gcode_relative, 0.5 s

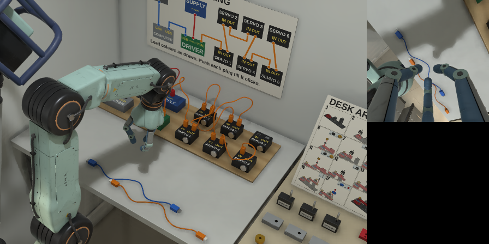R 330 15 135, -7 17 -98, 41 -89 -19, 27, tips 0 -21 147, 18 11 147, -18 11 147. Base. Camera -564 -673 1152, 66 40 -64, 56 -83 5

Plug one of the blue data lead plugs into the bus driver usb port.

G91 G1 X-33.1 Y61.5 Z-28.0 A15.7 B7.2 C-10.4 S26.5
